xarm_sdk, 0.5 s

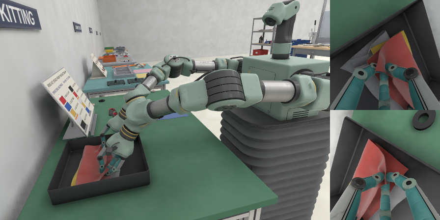R 751 -74 40, 59 0 -81, -81 -1 -59, 2, tips 0 -10 148, 8 5 149, -7 5 149. L 747 92 40, 59 0 -81, 81 0 59, 0, tips 0 8 147, 6 -5 148, -4 -5 148. Base. Camera 645 701 481, -18 -91 -37, -98 21 -5
right.set_servo_cartesian([751.5, -73.6, 40.4, -143.6, -0.1, -89.5])
right.set_gripper_position(13)
right.move_thumb(0.0, -9.7, 148.0)
right.move_index(7.7, 4.9, 148.6)
right.move_middle(-7.0, 4.8, 148.9)
left.set_servo_cartesian([747.5, 91.8, 40.2, 143.8, 0.0, 90.2])
left.set_gripper_position(0)
left.move_thumb(0.0, 8.2, 147.5)
left.move_index(6.2, -5.5, 147.8)
left.move_middle(-4.4, -4.9, 147.7)
base.move(0.0, 0.0, 0.0)

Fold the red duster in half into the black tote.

right.set_servo_cartesian([753.5, -73.5, 41.0, -143.7, 0.0, -89.5])
right.set_gripper_position(114)
right.move_thumb(0.0, 11.2, 136.2)
right.move_index(-17.5, -10.3, 129.8)
right.move_middle(18.5, -10.4, 129.6)
left.set_servo_cartesian([748.8, 91.4, 40.7, 143.8, 0.0, 90.3])
left.set_gripper_position(103)
left.move_thumb(0.0, -10.7, 136.4)
left.move_index(-16.1, 9.2, 130.9)
left.move_middle(16.5, 9.9, 131.0)
base.move(-0.1, 0.0, 0.0)
